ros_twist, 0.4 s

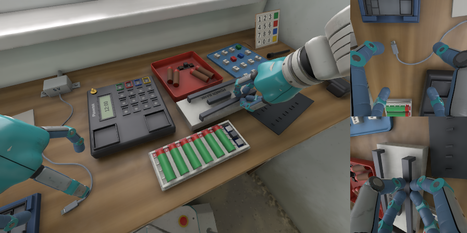R 389 -208 45, 45 17 -88, -83 45 -34, 13, tips 0 -15 122, 12 0 121, 0 12 121, -14 0 123. L 233 165 74, 0 1 -100, 46 89 1, 91, tips 0 52 123, 52 0 123, 0 -52 123, -52 0 123. Base. Head -7 53. Camera 149 -9 311, 59 -7 -80, -12 -99 0

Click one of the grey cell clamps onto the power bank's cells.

right_twist: {linear: {x: 0.004, y: -0.002, z: 0.034}, angular: {x: -0.11, y: 0.25, z: 0.00}}
right_gripper: {position: 0.034}
right_thumb: {thumb_x: 0.000, thumb_y: -0.007, thumb_z: 0.001}
right_index: {index_x: 0.011, index_y: 0.000, index_z: 0.000}
right_middle: {middle_x: 0.000, middle_y: 0.009, middle_z: 0.000}
right_ring: {ring_x: -0.012, ring_y: 0.000, ring_z: 0.002}
left_twist: {linear: {x: 0.000, y: 0.000, z: 0.000}, angular: {x: 0.00, y: 0.00, z: 0.00}}
left_gripper: {position: 0.091}
left_thumb: {thumb_x: 0.000, thumb_y: 0.000, thumb_z: 0.000}
left_index: {index_x: 0.000, index_y: 0.000, index_z: 0.000}
left_middle: {middle_x: 0.000, middle_y: 0.000, middle_z: 0.000}
left_ring: {ring_x: 0.000, ring_y: 0.000, ring_z: 0.000}
cmd_vel: {linear: {x: 0.000, y: 0.000}, angular: {z: 0.000}}
head: {pan: 0.00, tilt: 0.00}
